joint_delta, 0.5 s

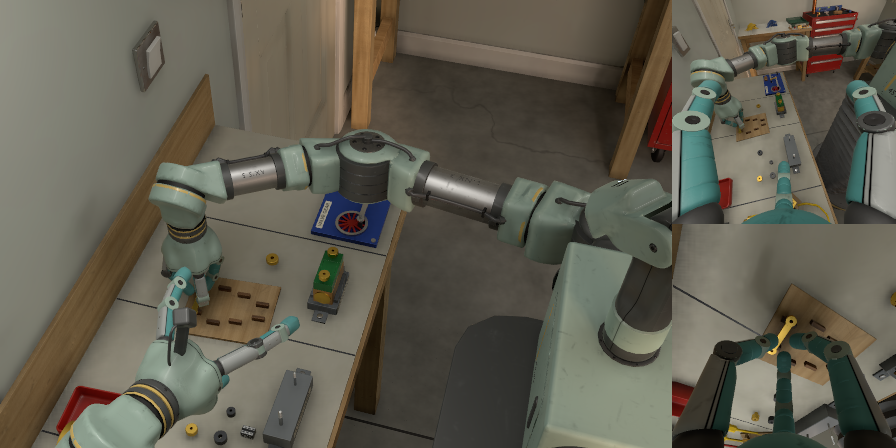R joints 87 16 -83 52 -133 113 -8, 650 -155 44, 0 0 -100, -100 -9 0, 16, tips 0 -16 147, 14 8 146, -14 8 147. L joints 70 30 -22 92 -97 112 -131, 474 94 340, -16 -93 -34, -91 0 42, 142, tips 0 82 147, 71 -41 147, -71 -41 147. Torso joints 344. Camera 202 615 1158, 18 -65 -74, -96 -27 1

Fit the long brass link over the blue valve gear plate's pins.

R492500501499498493508501t500500500i499499500m499501500
